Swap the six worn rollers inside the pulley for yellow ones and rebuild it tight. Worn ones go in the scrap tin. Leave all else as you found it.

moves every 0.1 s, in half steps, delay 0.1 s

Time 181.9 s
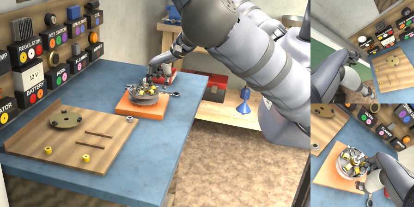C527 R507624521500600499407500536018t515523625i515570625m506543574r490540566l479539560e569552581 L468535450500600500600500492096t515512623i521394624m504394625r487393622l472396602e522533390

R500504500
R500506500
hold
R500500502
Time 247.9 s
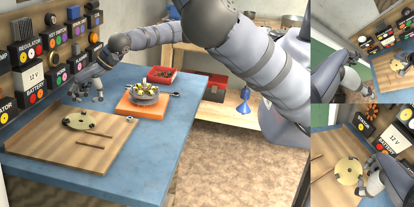C527 R449629486501599489401499489018t517524606i517569608m506543574r490540566l479539560e533579548 L468535450500600500600500492096t515512623i521394624m504394625r487393622l472396602e522533390

R488512506510508502500t500499501i500499500r500501500
R490512504508508502500t500500501i500501500
R492512504508506500500t501501500m500500501
R494512504506506500500i500501500
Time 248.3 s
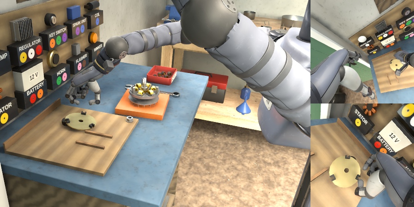C527 R446631487500600495400499494017t516524607i517568608m506544574r490540566l479539560e531579545 L468535450500600500600500492096t515512623i521394624m504394625r487393622l472396602e522533390

R494510502506504500500
R496510502504502500500
R498508500502502500500
R500506500
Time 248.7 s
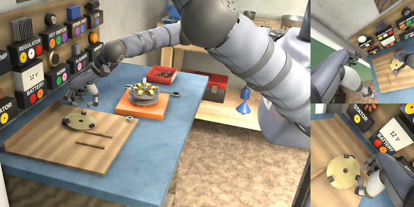C527 R445633488500600499400500497016t517525606i517569608m506544574r490541566l479539560e530580542 L468535450500600500600500492096t515512623i521394624m504394625r487393622l472396602e522533390

R500502500
hold
hold
R502508502500502512500
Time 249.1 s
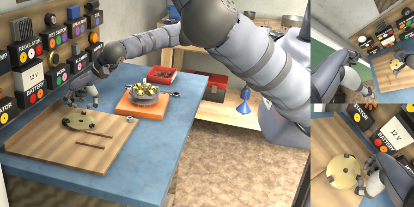C527 R445635488500600500400500498016t517525606i517569608m506544575r490541566l479539560e530580542 L468535450500600500600500492096t515512623i521394624m504394625r487393622l472396602e522533390

R504518502500502522500
R506524502500502522500e510508524
R504522502500500520500
R502518498
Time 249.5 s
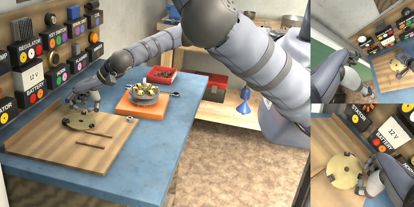C527 R445638488486599500401486499016t517525606i517569608m506544575r490541566l479539560e532582546 L468535450500600500600500492096t515512623i521394624m504394625r487393622l472396602e522533390

R500516498
R498510500
R500508500
hold
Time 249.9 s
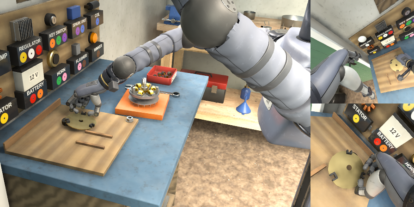C527 R445641488483599500401483499016t517525606i517569608m506544575r490541566l479539560e532584547 L468535450500600500600500492096t515512623i521394624m504394625r487393622l472396602e522533390

R500500500
hold
hold
Rt500505500i500495500
hold
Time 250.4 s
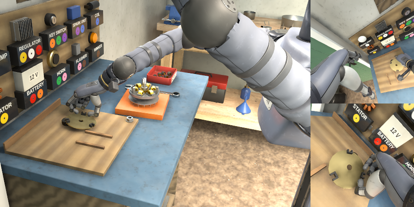C527 R445641488483599500401483499016t517525606i517569607m506544575r490541566l479539560e532584547 L468535450500600500600500492096t515512623i521394624m504394625r487393622l472396602e522533390

Ri500495500
Ri500495500
Rt500501500i500495500
Rt500502500i500495500
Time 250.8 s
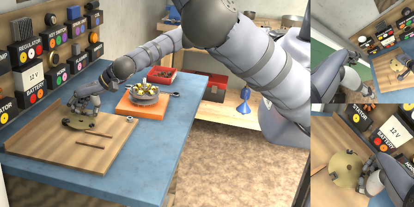C527 R445641488483599500401483499009t517530606i518563608m506544574r490541566l479539560e532584547 L468535450500600500600500492096t515512623i521394624m504394625r487393622l472396602e522533390

Rt500503500i500495500
Rt500499500i500495500
Rt500501499i500498499m500500499
Rt501505497i501496497m500500497r500500497l500500498
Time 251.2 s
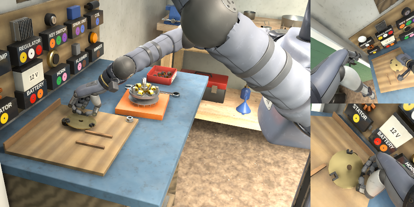C527 R445641488483599500401483499005t517531607i518559608m506544574r490541566l479539560e532584547 L468535450500600500600500492096t515512623i521394624m504394625r487393622l472396602e522533390

Rt501509496i501495496l500500497
Ri501494496m500500497r500500497
R500494500t500506497m500500497r500500497l501500497
R500488498m500500497r500500497
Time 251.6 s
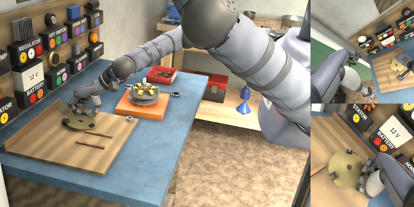C527 R445641488483599500401483499004t518532606i518559608m506544571r490541563l479539557e532584547 L468535450500600500600500492096t515512623i521394624m504394625r487393622l472396602e522533390

R500482498500500496500m500500497r500500497l501501498
R500478496500500492500m500500497r500500497l500500498
R498474494500502488500
R498474492500502484500m500500497r499501497l500500498
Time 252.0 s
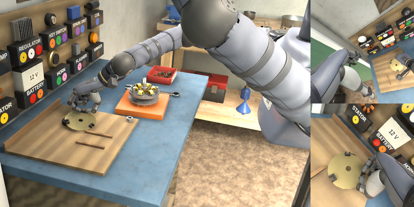C527 R445638488486599500401486499004t518533606i518560608m506544567r491540560l479540554e532582546 L468535450500600500600500492096t515512623i521394624m504394625r487393622l472396602e522533390

R496474492500500482500
R490478492500500484500
R482486492500500490500m500501498r500501499l500501499
R474492494500500494500
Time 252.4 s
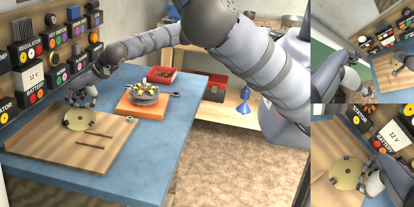C527 R444634486497600500400497500004t518533606i518560608m506544564r490541557l479540552e530579541 L468535450500600500600500492096t515512623i521394624m504394625r487393622l472396602e522533390

R470496496
R468498498r500501499l500501499
R470502502
R472504506
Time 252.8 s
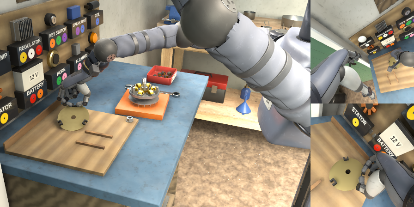C527 R439632485501600500400501500004t517533606i518560608m506545563r490542557l478541551e528580533 L468535450500600500600500492096t515512623i521394624m504394625r487393622l472396602e522533390

R482510512
R494516516e500504504
R500522518500500502500e500504512
R500522514
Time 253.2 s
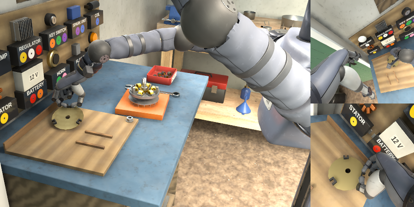C527 R434635487501600500400501499004t517533606i518560608m506545563r490542556l478541551e527581530 L468535450500600500600500492096t515512623i521394624m504394625r487393622l472396602e522533390

R500520506
R500518504
hold
R502504500
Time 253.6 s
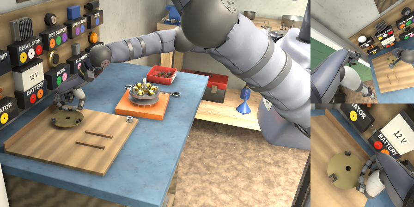C527 R434639489500600500400500499004t517533606i518560608m506545563r490542556l478541551e527583531 L468535450500600500600500492096t515512623i521394624m504394625r487393622l472396602e523534390

hold
hold
hold
hold
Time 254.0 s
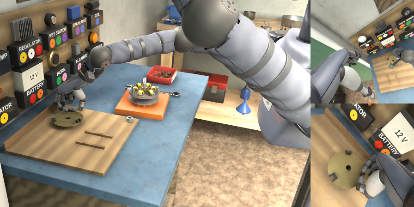C527 R434639489500600500400500499004t518533606i518560608m506545563r490542556l478541551e527583532 L468535450500600500600500492096t515512623i521394624m504394625r487393622l472396602e523534390

hold
hold
hold
hold
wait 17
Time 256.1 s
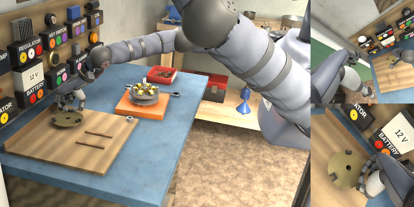C527 R434639489500600500400500499004t518533606i518560608m506545563r490542556l478541551e527583531 L468535450500600500600500492096t515512623i521394624m504394625r487393622l472396602e523534390

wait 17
R500502500500498500500t500503498i501495497
Rt500501500i500499500
R500500500t500499500i500501500
R500498500500502500500t500497501i500502500
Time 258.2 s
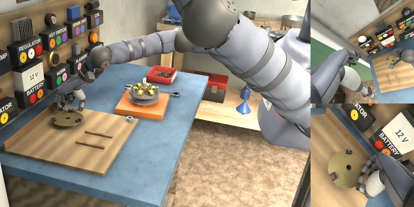C527 R434640489500600500400500499004t518533606i518560608m506545563r490542556l478541551e527584532 L468535450500600500600500492096t515512623i521394624m504394625r487393622l472396602e523534390

R500496500t500496500i500504499
R500494500t500494500i499506500m500500501r500500501l500500501
R500490500t499491499i498512500m500499505r500500503l500499503
R500484500t499491500m500500506r500499504l501497504
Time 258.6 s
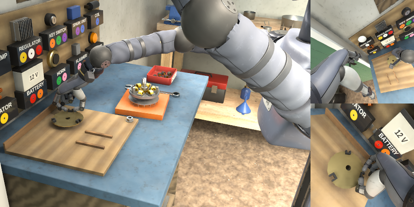C527 R434639489500600500400500499010t518529607i518563607m506545563r490542556l478541551e527583532 L468535450500600500600500492096t515512623i521394624m504394625r487393622l472396602e523534390

R500476496498500500500m500500506r500498507l501498505
R502472490496502500500m500500506r500500504l500500503
R508472476488504502500m500499505r500500503l500500502
R514474460480506502500r500500502l500500502
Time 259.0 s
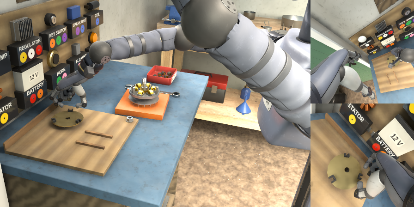C527 R434635488500600499400500500025t517519606i516574608m506544571r490541563l478539556e527581532 L468535450500600500600500492096t515512623i521394624m504394625r487393622l472396602e523534390

R516478450476508502500r500499503
R516482446476508504500l501500502
R514490456480508504500
R510494468486506502500e502496504
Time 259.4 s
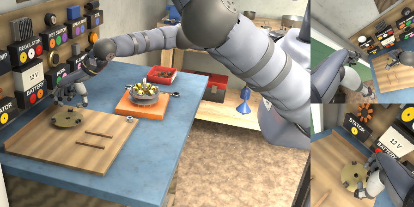C527 R437630479498599485400499505024t517519606i516574608m506544574r490540565l478539558e528581534 L468535450500600500600500492096t515512623i521394624m504394625r487393622l472396602e523534390

R504498484492502500500
hold
hold
hold
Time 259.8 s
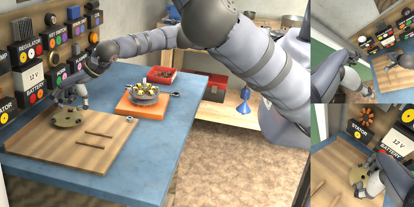C527 R438629473496597476400498508024t517519606i516574608m506544574r490540566l479539559e528581534 L468535450500600500600500492096t515512623i521394624m504394625r487393622l472396602e522534390

Ri500501500
Rt500496505i499508503m500501505r500500501
Rt500483513i500525507m498512524r499501515l500499504
Rt500466512i502542503m497546540r497523541l499506529
Rt499455498i504540496m498576528r496564544l494539545
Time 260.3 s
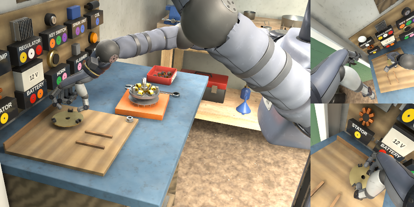C527 R438629473496597476400498508037t517513613i515585612m506546584r490540571l479539560e528581534 L468535450500600500600500492096t515512623i521394624m504394625r487393622l472396602e523534390

Rt496463488i505525493m500572506r497586518l491580522
Rt496480488i503513495r500564496l490573496
Rt500494494l496541481
Rt502498497r501508495l500513489
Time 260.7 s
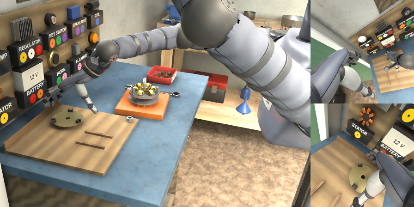C527 R438629473496597476400498508096t514467611i520625609m504623612r486615612l471599603e528581534 L468535450500600500600500492096t515512623i521394624m504394625r487393622l472396602e523534390

R502502500t502502502i501497503m500497503r501499501
R502514500t500505503i500498502m500498501r500498502l501501499
R502526498t500502502i500498502m500497502r500498502
R502534498498500502500i500499501m500499501
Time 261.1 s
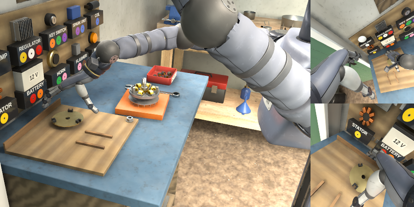C527 R438630473496597476400498508096t515467609i521627609m504628610r488628607l470623586e528581534 L468535450500600500600500492096t515512623i521394624m504394625r487393622l472396602e523534390

R502536500
R500530502500500500500
R500520500
hold
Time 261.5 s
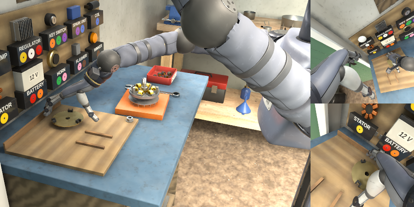C527 R439637473495597476400497508096t515467610i521626610m504627611r487627607l470623586e528585534 L468535450500600500600500492096t515512623i521394624m504394625r487393622l472396602e523534390

hold
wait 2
R500500500
Rt487508506m500496506r499496505
Rt489518511
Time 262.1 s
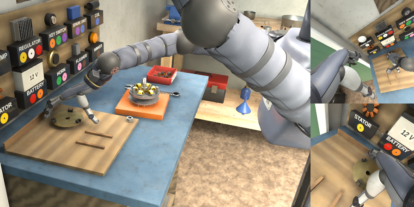C527 R439638473496597476400497508096t515467610i521626610m504627611r487627607l470623586e528586534 L468535450500600500600500492096t515512623i521394624m504394625r487393622l472396602e523534390

Rt487520508m500496505r499496505
Rt494523506m500495505r500495505
Rt499532506m500495505r500494505
Rt502533505m500493505r500492505
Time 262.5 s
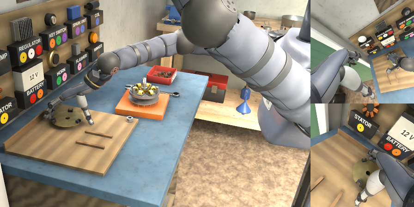C527 R439639473496597476400497508096t500490621i521626610m504622618r486622614l470623586e528586534 L468535450500600500600500492096t515512623i521394624m504394625r487393622l472396602e523534390

Rt503527503m500491505r500491504
Rt504527501m500490504r501489505
Rt500529499m500489504r502488505
Rt495530497
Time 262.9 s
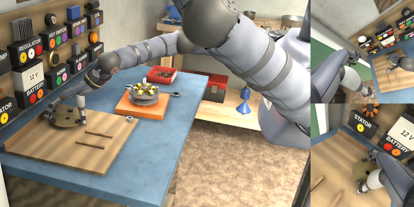C527 R439638473496597476400497508096t503510626i521626610m504620622r486619617l470623586e528586534 L468535450500600500600500492096t515512623i521394624m504394625r487393622l472396602e522534390

Rt493528497
Rm500487504
Rt500526498r501485506
hold
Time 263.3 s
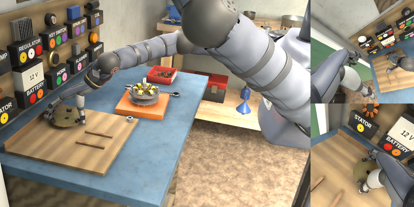C527 R439638473495597476400497508096t497513625i521626610m504621622r486621616l470623586e528586534 L468535450500600500600500492096t515512623i521394624m504394625r487393622l472396602e523534390

R500500500
R500498500
R498496500
hold
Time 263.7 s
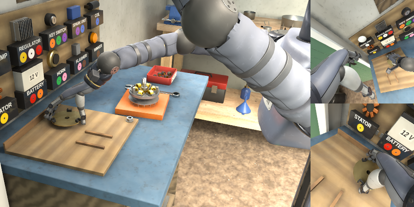C527 R439638473496597476400498508095t498514625i521626610m504621622r486621616l470623586e528586534 L468535450500600500600500492096t515512623i521394624m504394625r487393622l472396602e523534390

hold
hold
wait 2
R502496498
hold
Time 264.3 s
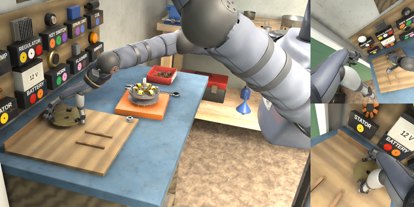C527 R439638473496597476400498508095t499514625i521626610m504621622r486621616l470623586e528586534 L468535450500600500600500492096t515512623i521394624m504394625r487393622l472396602e523534390

hold
hold
R500496502
R500492502
R502480502
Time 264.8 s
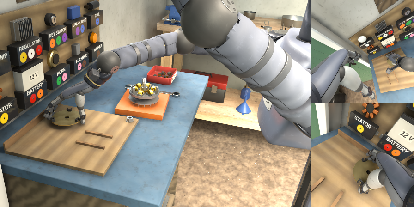C527 R439637473496597476400498508095t499514625i521626610m504621622r486621616l470623586e528586534 L468535450500600500600500492096t515512623i521394624m504394625r487393622l472396602e523534390

R508468502
R522454514
R540444526500498500500e516464556
R556444538500496500500e526460572
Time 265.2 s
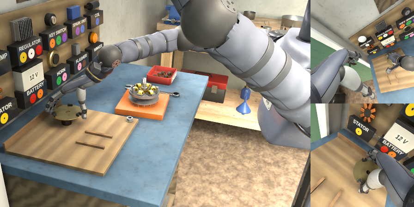C527 R441631474496597476400497508095t499514625i521626610m504621622r486621616l470623586e529583537 L468535450500600500600500492096t515512623i521394624m504394625r487393622l472396602e523534390

R568452544500494500500
R574460550
R576462550500496500500
R578468550500494498500
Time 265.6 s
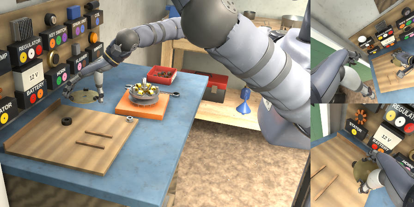C527 R454621483496597476400497505095t499514625i521626610m504621622r486621616l470623586e536576554 L468535450500600500600500492096t515512623i521394624m504394625r487393622l472396602e523534390

R578472550500494498500
R578474550500494498500
R578478552500494498500e562486566
R580480552500494500500
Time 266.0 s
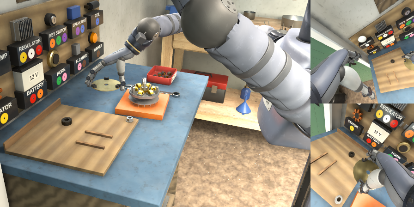C527 R471615494497597475400497502095t499514625i521626610m504621622r486621616l470623586e547574569 L468535450500600500600500492096t515512623i521394624m504394625r487393622l472396602e523534390

R580484552500494500500
R578488552500494498500
R576492550500494498500
R568500544
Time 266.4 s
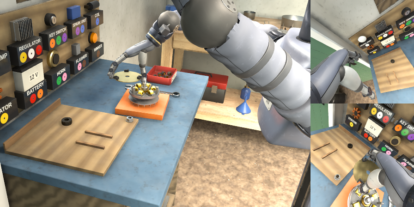C527 R488611505497597475400497498095t499514625i521626610m504621622r486621616l470623586e562573582 L468535450500600500600500492096t515512623i521394624m504394625r487393622l472396602e523534390

R556506536500496498500
R538512524
R520514514
R508510504
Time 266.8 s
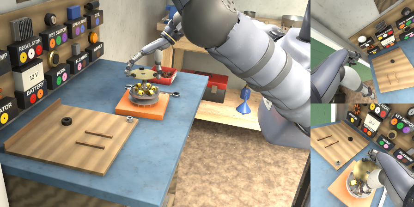C527 R500612513499597475400497495095t499514625i521626610m504621622r486621616l470623586e575575590 L468535450500600500600500492096t515512623i521394624m504394625r487393622l472396602e523534390

hold
hold
R500498500
hold
R500504500502500504500
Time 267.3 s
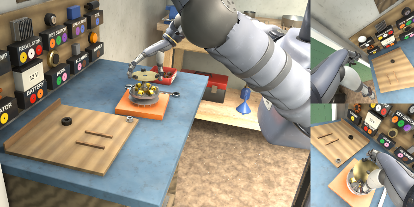C527 R501614513499597475400498495095t499514625i521626610m504621622r486621616l470623586e576575590 L468535450500600500600500492096t515512623i521394624m504394625r487393622l472396602e523534390

R500512498504502506500
R500520496e500502502
R500524498e500500500
R500524500
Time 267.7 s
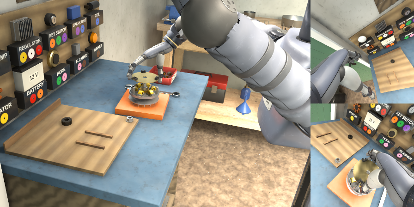C527 R501616513496597476400495496095t499514625i521626610m504621622r486621616l470623586e576576590 L468535450500600500600500492096t515512623i521394624m504394625r487393622l472396602e523533390

R500522500
R500518500
R502518500
R502514500
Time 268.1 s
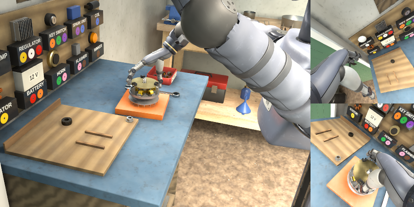C527 R500621513497597476400496496095t499514625i521626610m504621622r486621616l470623586e576577590 L468535450500600500600500492096t515512623i521394624m504394625r487393622l472396602e523534390

R500510500
R500506500
R500504500
hold
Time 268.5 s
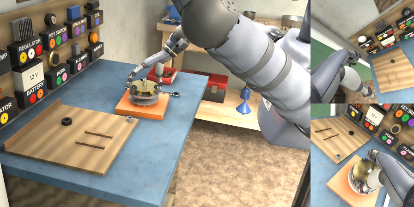C527 R500624513497597476400495496095t499514625i521626610m504621622r486621616l470623586e576578590 L468535450500600500600500492096t515512623i521394624m504394625r487393622l472396602e523534390

hold
R500500500
hold
hold
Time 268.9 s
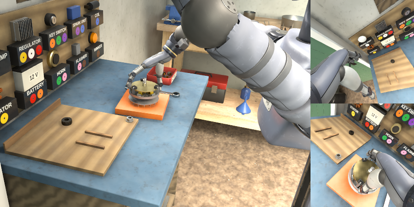C527 R501624513497597477400495496095t499514625i521626610m504621622r486621616l470623586e576578590 L468535450500600500600500492096t515512623i521394624m504394625r487393622l472396602e523534390

hold
R500500500
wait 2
Rt500512500m500493502r501493503
Rt499500500m500500501r500500501
